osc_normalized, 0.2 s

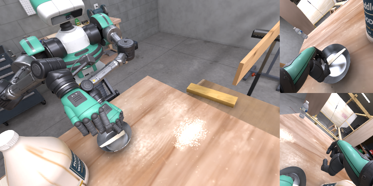R 662 -185 534, 21 1 -98, 97 8 21, 10, tips 18 29 107, 17 65 108, 6 44 74, -10 40 66, -21 39 59. L 561 -130 355, 12 3 -99, -98 -17 -13, 0, tips 18 -37 106, 19 -53 108, 6 -44 64, -10 -42 57, -22 -42 52. Camera 943 -227 872, -62 42 -66, 65 74 -15

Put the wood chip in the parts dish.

[0.000, 0.000, 0.000, 0.000, 0.000, 0.000, 0.78, 0.000, 0.000, 0.000, 0.000, 0.000, 0.000, 0.000, 0.000, 0.000, 0.000, 0.000, 0.000, 0.000, 0.000, 0.000, -0.003, -0.004, -0.052, 0.000, 0.000, 0.000, 0.99, 0.000, 0.000, 0.000, 0.000, 0.000, 0.000, 0.000, 0.000, 0.000, 0.000, 0.000, 0.000, 0.000, 0.000, 0.000]
